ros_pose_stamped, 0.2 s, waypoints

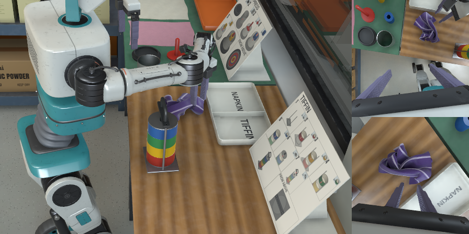R 540 20 79, 3 1 -100, 93 37 3, 44. L 320 220 280, 0 0 -100, 0 -100 0, 128. Base. Camera -258 -1398 1222, 36 71 -61, 91 -40 7
right_pose: {position: {x: 0.5404, y: 0.0196, z: 0.0789}, orientation: {x: 0.562, y: 0.827, z: 0.014, w: 0.010}}
right_gripper: {position: 0.0436}
left_pose: {position: {x: 0.3195, y: 0.2202, z: 0.2803}, orientation: {x: -1.000, y: 0.000, z: 0.000, w: 0.000}}
left_gripper: {position: 0.1280}
base: {forward: 0.0000, left: 0.0000, turn_left: 0.000}

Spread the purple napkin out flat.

right_pose: {position: {x: 0.5416, y: 0.0193, z: 0.0617}, orientation: {x: 0.561, y: 0.827, z: 0.021, w: 0.013}}
left_pose: {position: {x: 0.3195, y: 0.2201, z: 0.2801}, orientation: {x: -1.000, y: 0.000, z: 0.000, w: 0.000}}
